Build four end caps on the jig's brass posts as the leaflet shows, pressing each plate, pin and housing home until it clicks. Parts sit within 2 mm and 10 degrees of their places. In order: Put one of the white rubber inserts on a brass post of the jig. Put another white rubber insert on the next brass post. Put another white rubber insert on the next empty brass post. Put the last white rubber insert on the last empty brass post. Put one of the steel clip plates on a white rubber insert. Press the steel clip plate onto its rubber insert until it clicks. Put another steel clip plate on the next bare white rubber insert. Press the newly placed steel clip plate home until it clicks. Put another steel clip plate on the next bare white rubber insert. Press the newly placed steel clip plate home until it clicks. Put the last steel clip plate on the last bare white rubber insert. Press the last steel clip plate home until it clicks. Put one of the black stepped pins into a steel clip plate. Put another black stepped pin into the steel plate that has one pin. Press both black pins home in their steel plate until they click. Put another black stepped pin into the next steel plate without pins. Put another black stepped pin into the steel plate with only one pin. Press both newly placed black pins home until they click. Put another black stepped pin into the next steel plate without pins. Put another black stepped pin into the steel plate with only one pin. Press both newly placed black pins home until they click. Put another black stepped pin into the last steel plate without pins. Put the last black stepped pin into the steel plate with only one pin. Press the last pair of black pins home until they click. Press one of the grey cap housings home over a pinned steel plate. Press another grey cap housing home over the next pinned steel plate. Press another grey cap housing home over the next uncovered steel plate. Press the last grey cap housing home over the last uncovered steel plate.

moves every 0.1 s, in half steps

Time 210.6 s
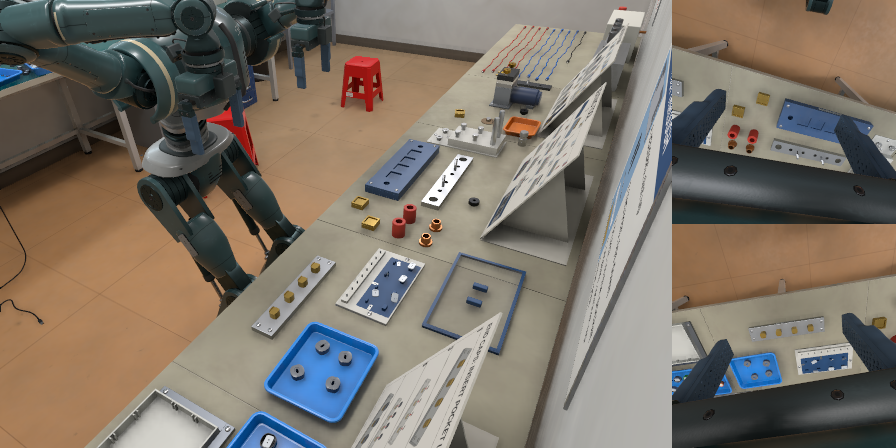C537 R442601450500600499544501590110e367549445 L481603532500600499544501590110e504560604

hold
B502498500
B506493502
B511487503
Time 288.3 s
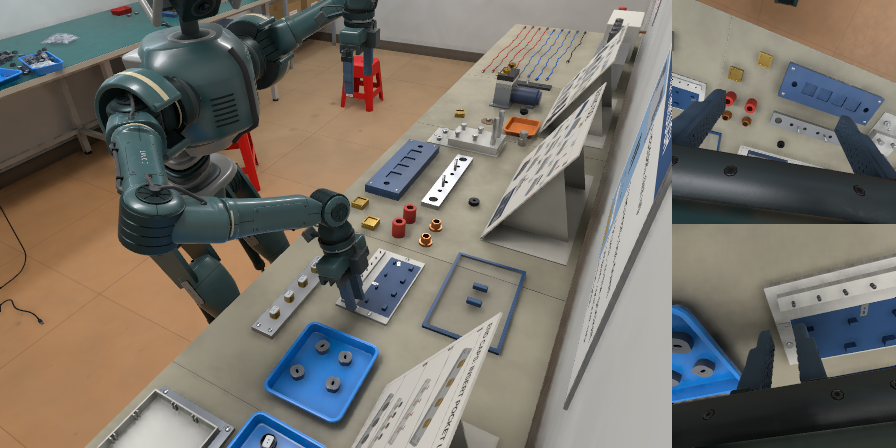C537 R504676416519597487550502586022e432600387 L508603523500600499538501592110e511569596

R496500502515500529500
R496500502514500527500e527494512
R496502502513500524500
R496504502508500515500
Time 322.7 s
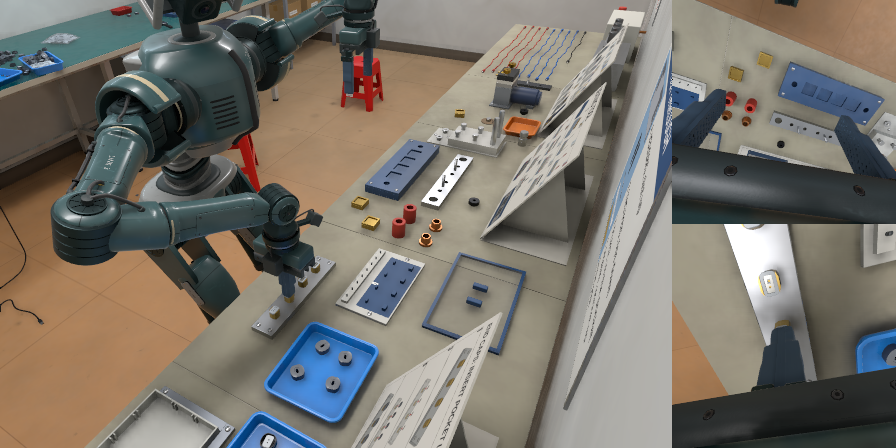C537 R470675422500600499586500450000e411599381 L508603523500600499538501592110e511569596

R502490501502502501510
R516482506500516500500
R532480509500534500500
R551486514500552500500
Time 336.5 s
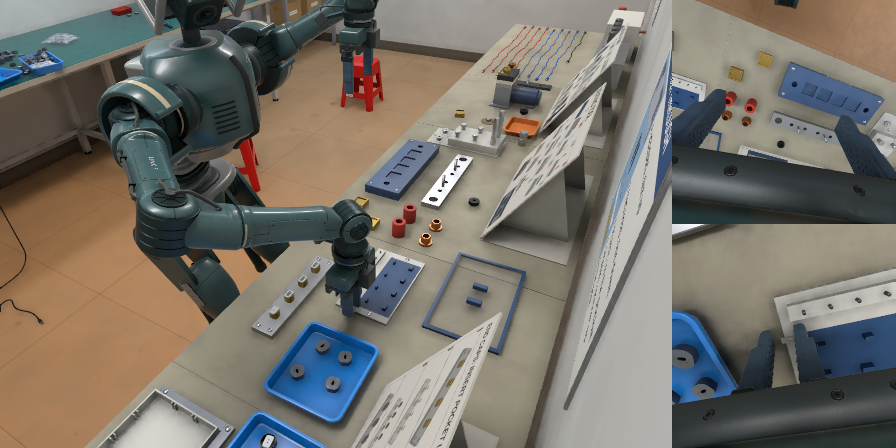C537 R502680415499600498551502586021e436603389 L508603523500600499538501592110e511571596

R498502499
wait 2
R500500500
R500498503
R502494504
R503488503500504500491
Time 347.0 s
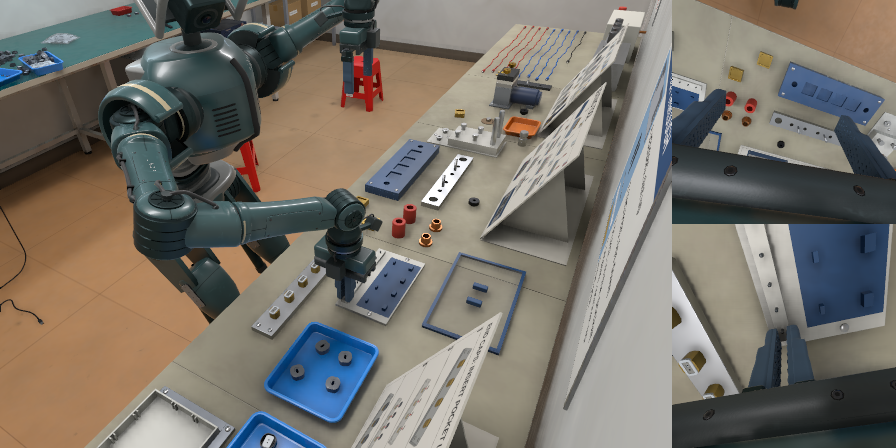C537 R499678422499600500586501450008e435603388 L508603523500600499538501592110e510572595

hold
R500500500500498500497
hold
R500500500500500500500
hold
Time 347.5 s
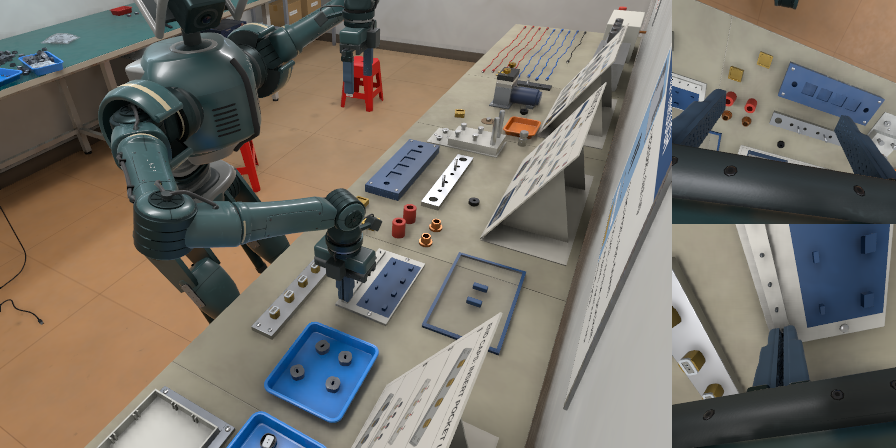C537 R499678422499600500587501450003e435603388 L508603523500600499538501592110e510572595

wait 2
R500492500500500500496
R500484500
R495472506
R487466515500500500508
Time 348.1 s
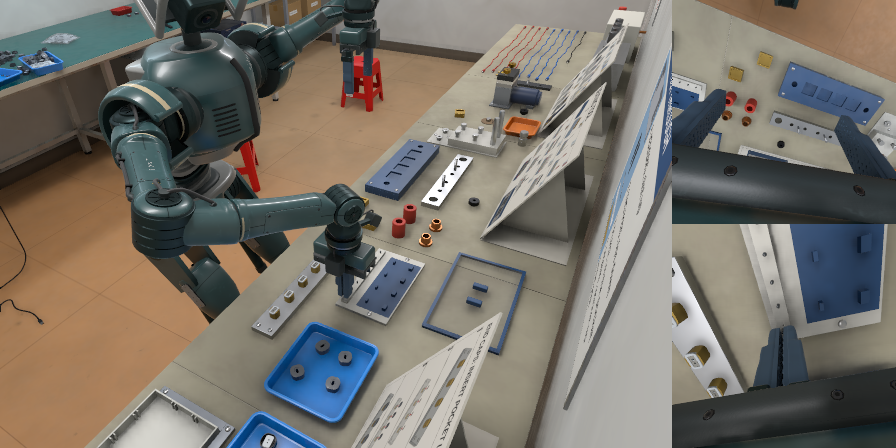C537 R499675422499600500587500450002e435602388 L508603523500600499538501592110e510572595

R468472538
R451482561
R443490570500502500508
R444496566e504492501
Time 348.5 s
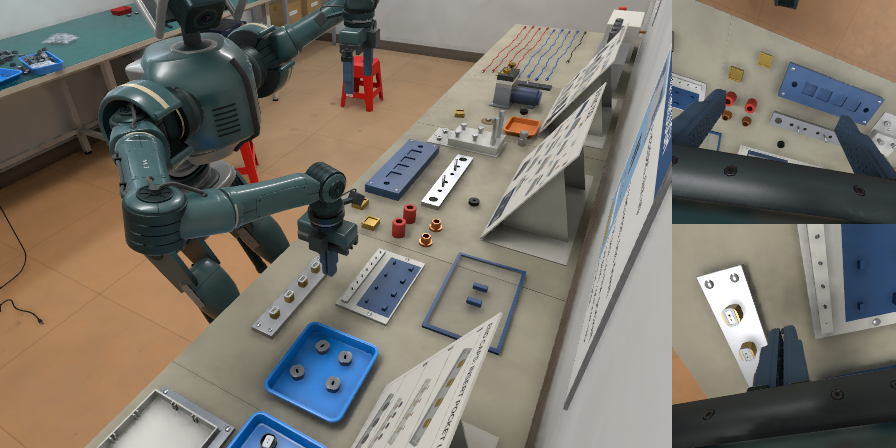C537 R490670434500600499586500450003e433600387 L508603523500600499538501592110e510572595

R455500553 Le500500500
R471504538
R484508518
R496508507
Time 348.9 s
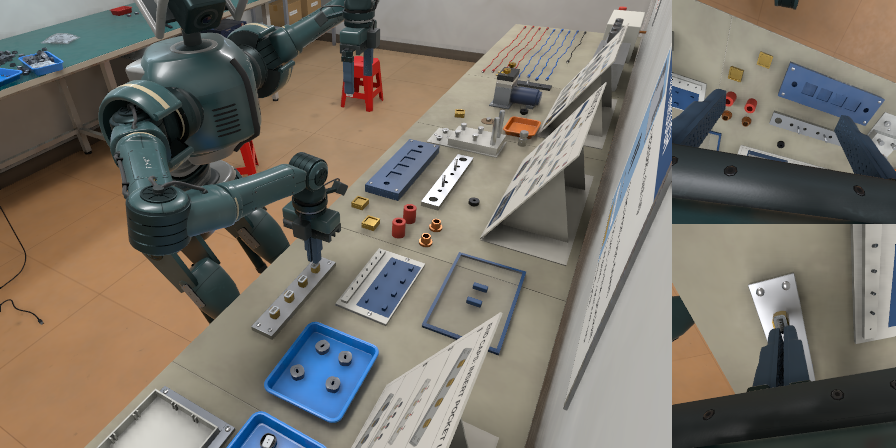C537 R483670443500600500586500449003e434601388 L508603523500600499538501592110e510572595

hold
hold
hold
R500504497500498500492
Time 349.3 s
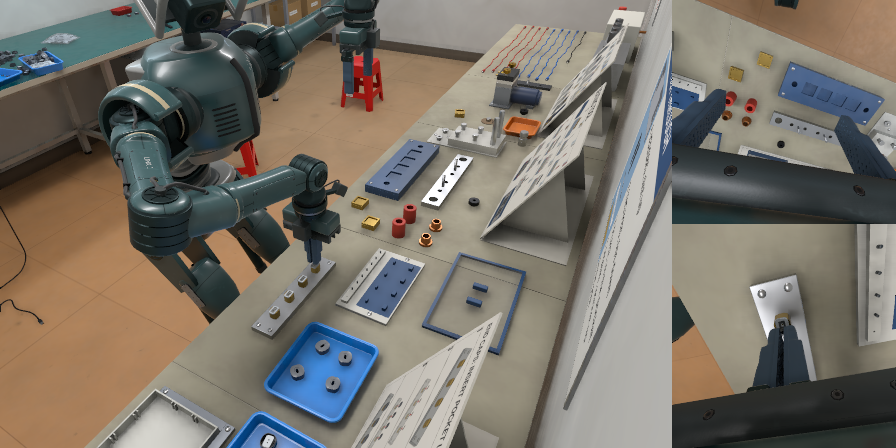C537 R483671443500600500586500449003e434601388 L508603523500600499538501592110e510572595

R500510497e502496501
R500510500
R502508501500500500500
R500510500
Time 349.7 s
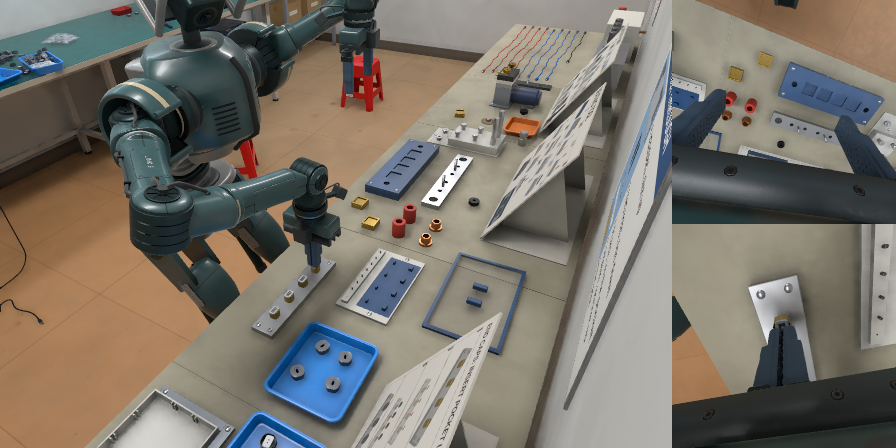C537 R483673443499600500587501450002e435601388 L508604523500600499538501592110e510571595

R500508500
R500508500
R500508500
hold
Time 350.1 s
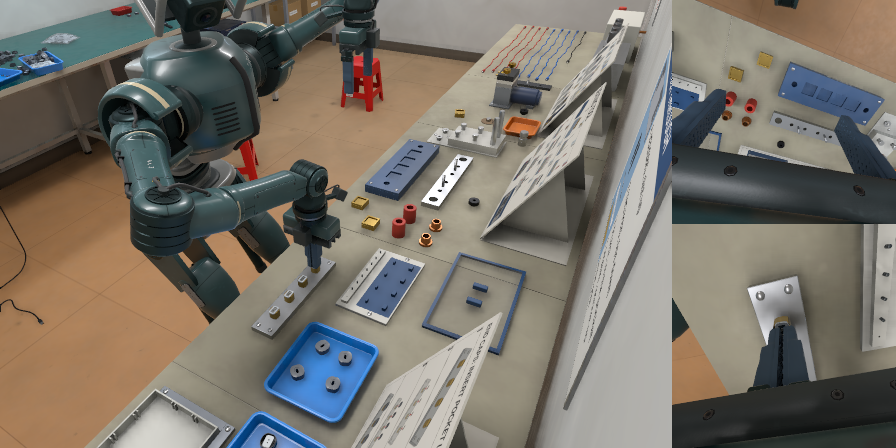C537 R482674443499600500587500450002e435602388 L508603523500600499538501592110e510571595

hold
R500504500
R500502500
hold
R500502500500500500510
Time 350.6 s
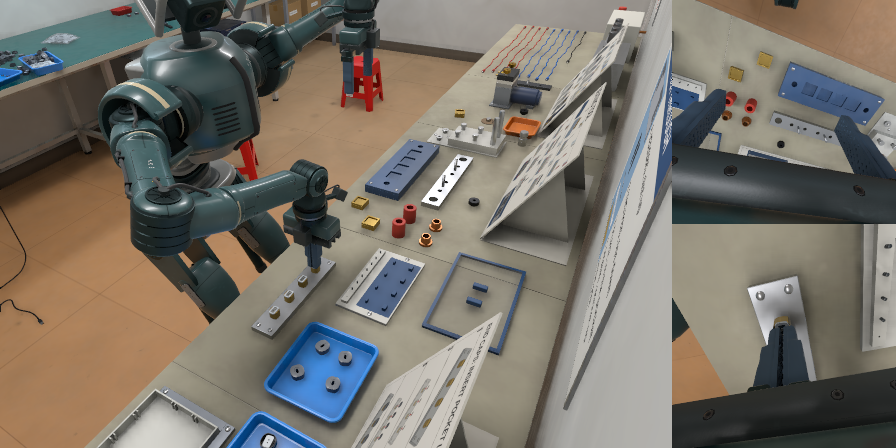C537 R482674443499600500587500450002e435602388 L508604523500600499538501592110e510572595

R500502500500500500507
hold
hold
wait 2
R500492500
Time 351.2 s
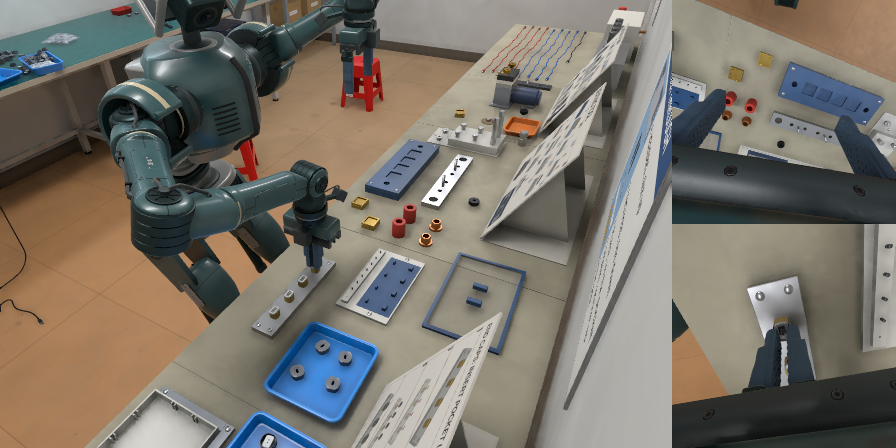C537 R482675443499600500587500450008e435602388 L508603523500600499538501592110e510571595

R501484498
R512482489
R525484479
R544488464
